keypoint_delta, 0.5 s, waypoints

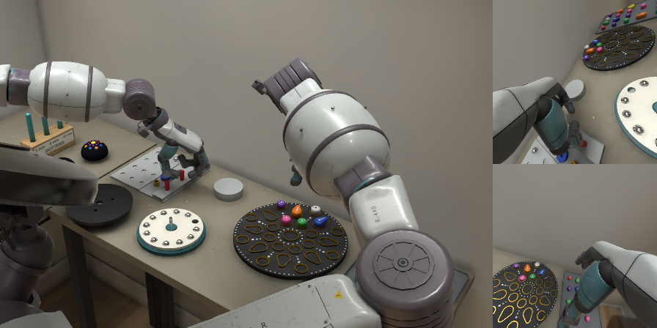R 173 683 1058, 0 100 0, 80 0 60, 119, tips 21 -14 152, 30 130 154, 6 130 155. L -149 908 1344, -7 100 -3, -97 -8 -23, 8, tips 24 -37 133, 26 -78 136, 9 -54 92. Camera 962, 1 54 84, 100 -2 0

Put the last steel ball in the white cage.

R500500500500500500500500500 L461513653504501506496500501t500499500i500501500m500500500
